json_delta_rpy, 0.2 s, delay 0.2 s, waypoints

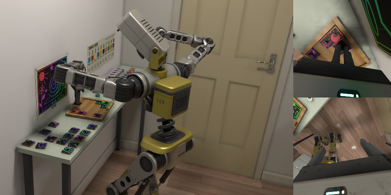R 269 -300 257, 0 0 -100, 0 -100 0, 110. L 496 120 68, 0 0 -100, 92 -39 0, 11. Base. Camera -942 1292 904, 57 -72 -39, -76 -65 9

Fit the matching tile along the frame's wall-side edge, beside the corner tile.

{"right": {"position": {"x": 0.4, "y": 0.2, "z": 0.3}}, "left": {"position": {"x": 3.9, "y": -4.6, "z": -20.0}, "rotation": {"roll": 0.0, "pitch": -0.2, "yaw": -0.1}, "grip": 0.00}, "base": {"forward": 0.3, "left": -0.2, "turn_left": 0.0}}
